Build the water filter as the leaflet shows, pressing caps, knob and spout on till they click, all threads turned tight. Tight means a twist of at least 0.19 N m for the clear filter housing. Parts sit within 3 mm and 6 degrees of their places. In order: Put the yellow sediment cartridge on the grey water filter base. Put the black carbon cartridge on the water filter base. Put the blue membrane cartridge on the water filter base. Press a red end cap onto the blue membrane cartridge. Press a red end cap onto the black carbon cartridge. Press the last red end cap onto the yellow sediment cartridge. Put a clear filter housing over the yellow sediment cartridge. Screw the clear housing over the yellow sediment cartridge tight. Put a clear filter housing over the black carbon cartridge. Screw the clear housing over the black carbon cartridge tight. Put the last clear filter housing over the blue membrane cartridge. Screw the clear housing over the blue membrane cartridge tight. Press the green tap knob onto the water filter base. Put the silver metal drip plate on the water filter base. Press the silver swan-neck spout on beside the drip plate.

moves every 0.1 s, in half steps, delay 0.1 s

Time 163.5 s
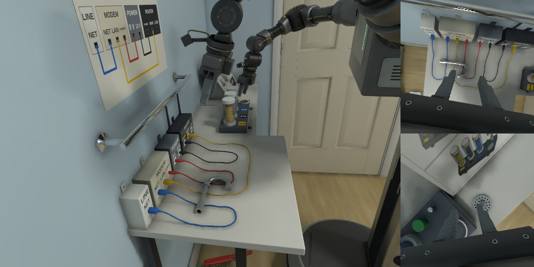C527 R551620597479594528581500559038e619525585 L498558414469595510531500595046e525476349

R531526528501542498500
R514518515
R505506506500506500500
hold
hold
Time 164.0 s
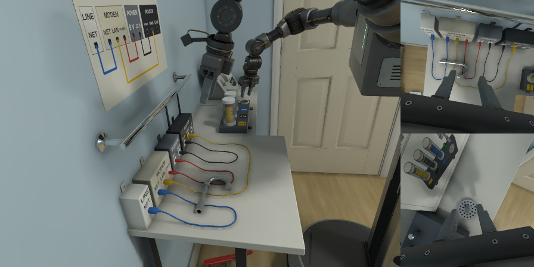C527 R555623601485594532591500542038e618527585 L497558414469595510531500595046e525476349

hold
R499516498
R499532498
R499542498
R498534499
R498522499
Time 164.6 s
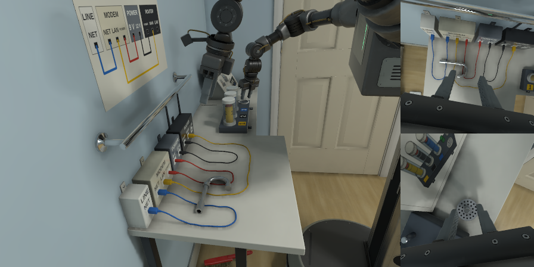C527 R555629600485594532591500542038e616531583 L497558414469595510531500595046e525476349

hold
hold
R501500498500500500462
hold
hold
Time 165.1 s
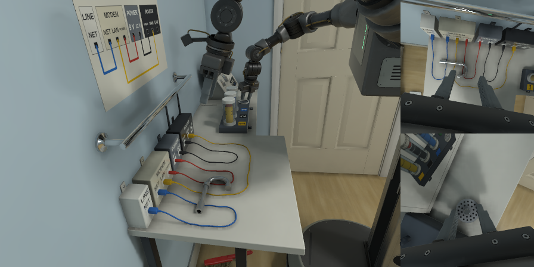C527 R554631600485594532591500542034e616532583 L497558414469595510531500595046e525476349

hold
hold
hold
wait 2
R500478500
R501456498500498500500
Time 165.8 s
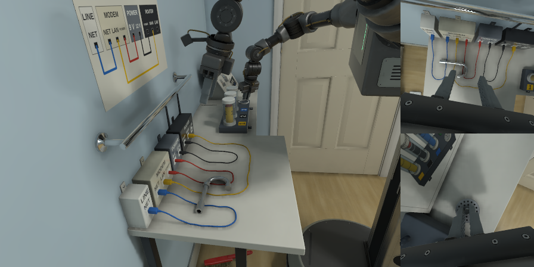C527 R555630600485594532591500542010e616532583 L497558414469595510531500595046e525476349

R494436484500490500500
R492434464500482500500
R483446445500472500500
R480466433500468500500
R479484425501466498500e487484496
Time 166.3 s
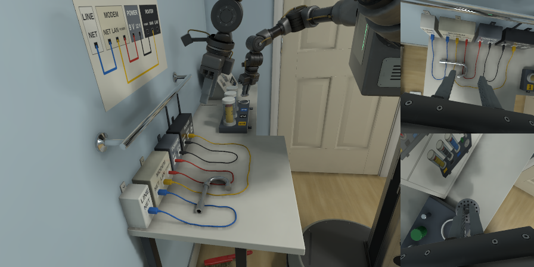C527 R552617591480594529582500557010e618524585 L498558414469595510531500595046e525476349

R479494425500468500500
R485510445498476499500
R493524469498486499500
R497520489500494500500
hold
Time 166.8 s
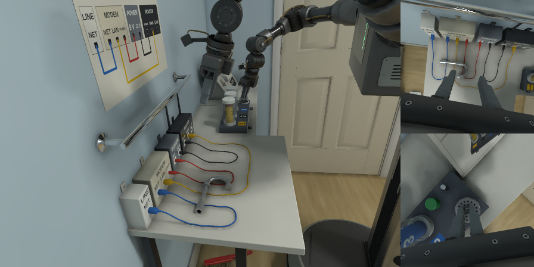C527 R549619579476594525571500571010e615525584 L497558414469595510531500595046e525476349

R500500500
hold
hold
R500506500
R500514500
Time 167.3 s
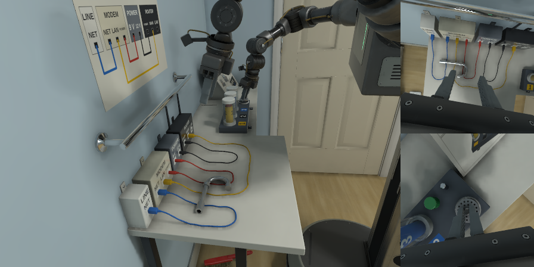C527 R549619579475594525571500571010e615525584 L497558414469595510531500595046e525476349

R502520501
R501516498
R501510498
hold
hold
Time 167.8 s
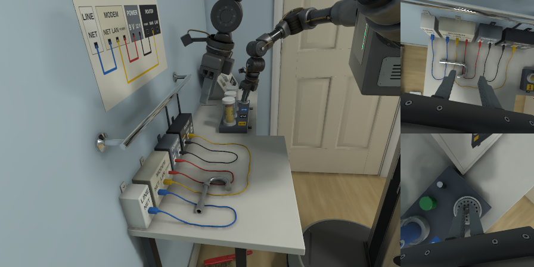C527 R549623579475594525571500571010e615527583 L497558414469595510531500595046e525476349

hold
R500500500
R500502500500500500514
hold
R500502500
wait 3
R500478500 L500524500496512493500
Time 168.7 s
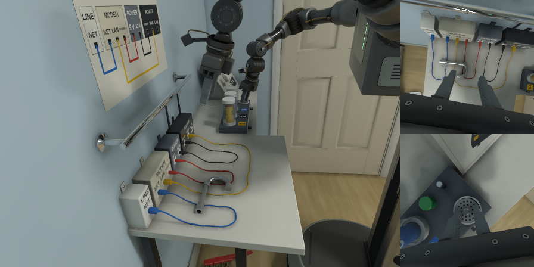C527 R549623579475594525571500571024e615527583 L498558414469595510531500595046e525476349

R502452499500498500500 L498550499493526483500
R513424491498494499500 L498574499487540473500
R530414484499492498500 L499582498483550468500
R542404477499490498500e538440518 L499584496478554468500
R549406477499490498500e543438515 L499578496476556470500
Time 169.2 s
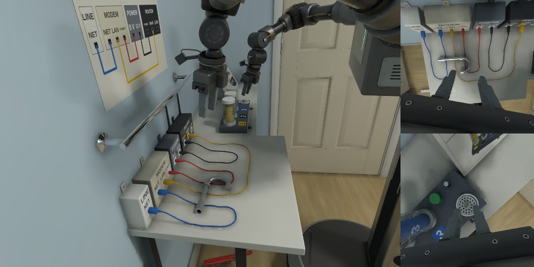C527 R553608577475594524568500573024e621517587 L497572414490599507557500582046e519485355

R551410476497490497500e542440513 L499572496473556473500
R549414477497492497500e538434507 L498570493470556474500
R541432481499494498500e529440502 L497570491468554480500
R531456487e519454499 L495570490466554481500
R517480491 L493568489465554485500
